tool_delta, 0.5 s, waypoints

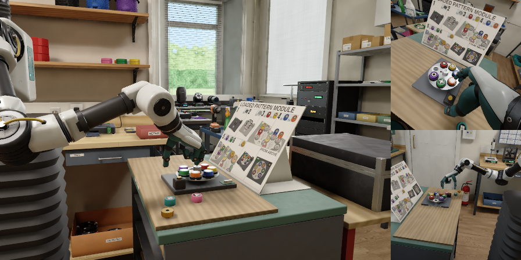R -39 207 804, -17 92 34, 89 0 45, 77, tips 15 1 124, 23 93 126, 6 94 125, -10 40 66, -21 39 59. Base. Camera 317, 0 14 99, 100 -1 0

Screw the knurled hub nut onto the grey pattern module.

R434455495509478472463t500516500i500483500m500482500r500500500l500500500 B500500500
